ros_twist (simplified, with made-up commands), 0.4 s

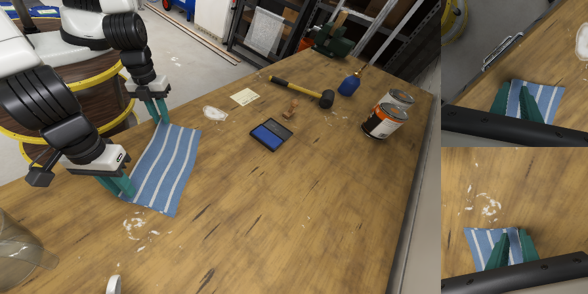R 724 -97 28, 22 16 -96, -78 -56 -28, 22. L 570 121 29, 22 16 -96, 78 56 27, 22. Camera 993 -156 494, -35 56 -75, 71 68 17

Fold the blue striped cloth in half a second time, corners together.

right_twist: {linear: {x: -0.034, y: -0.023, z: 0.039}, angular: {x: -0.04, y: -0.02, z: 0.23}}
right_gripper: {position: 0.022}
left_twist: {linear: {x: -0.027, y: -0.025, z: 0.039}, angular: {x: 0.02, y: 0.07, z: -0.22}}
left_gripper: {position: 0.022}
